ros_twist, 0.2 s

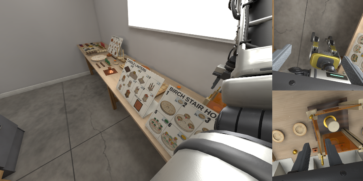R 174 -654 1052, 0 0 -100, -100 -1 0, 32. L 305 152 1414, 0 0 -100, 0 -100 0, 110. Base. Head -35 40. Camera 109 -49 1372, 63 -44 -64, -57 -82 0

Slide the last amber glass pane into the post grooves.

right_twist: {linear: {x: 0.000, y: 0.000, z: 0.000}, angular: {x: 0.00, y: 0.00, z: 0.00}}
right_gripper: {position: 0.032}
left_twist: {linear: {x: 0.000, y: 0.000, z: 0.000}, angular: {x: 0.00, y: 0.00, z: 0.00}}
left_gripper: {position: 0.110}
cmd_vel: {linear: {x: 0.086, y: 0.000}, angular: {z: 0.01}}
head: {pan: 0.00, tilt: 0.00}
